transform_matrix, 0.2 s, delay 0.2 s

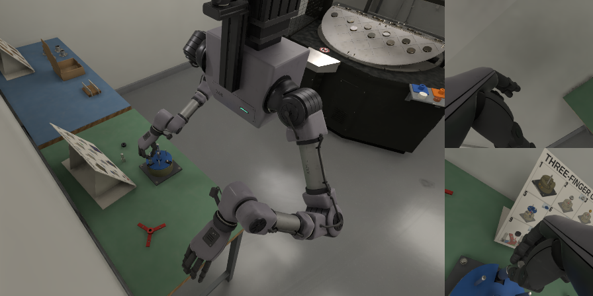R 250 -376 137, 1 1 -100, 98 -20 1, 6, tips 15 34 124, 21 53 124, 5 56 125, -12 43 56, -28 40 51. L 440 270 409, 0 0 -100, -100 0 0, 96, tips 15 12 123, 26 -105 124, 5 -106 125, -16 -106 122, -40 -102 103. Base. Camera 650 517 1193, -50 -48 -72, -73 68 5
right matrix: 0.198 0.980 0.014 0.250 0.980 -0.199 0.013 -0.376 0.015 0.011 -1.000 0.137; gripper: 0.006; thumb: 0.015 0.034 0.124; index: 0.021 0.053 0.124; middle: 0.005 0.056 0.125; ring: -0.012 0.043 0.056; little: -0.028 0.040 0.051
left matrix: 0.000 -1.000 0.000 0.440 -1.000 0.000 -0.001 0.270 0.001 0.000 -1.000 0.409; gripper: 0.096; thumb: 0.015 0.012 0.123; index: 0.026 -0.105 0.124; middle: 0.005 -0.106 0.125; ring: -0.016 -0.106 0.122; little: -0.040 -0.102 0.103
base: 0.000 0.000 0.000

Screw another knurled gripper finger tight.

right matrix: 0.903 0.429 0.006 0.250 0.429 -0.903 -0.015 -0.378 -0.001 0.016 -1.000 0.137; gripper: 0.000; thumb: 0.016 0.041 0.122; index: 0.021 0.051 0.123; middle: 0.005 0.051 0.123; little: -0.027 0.040 0.051
left matrix: 0.000 -1.000 0.000 0.440 -1.000 0.000 -0.001 0.269 0.001 0.000 -1.000 0.410
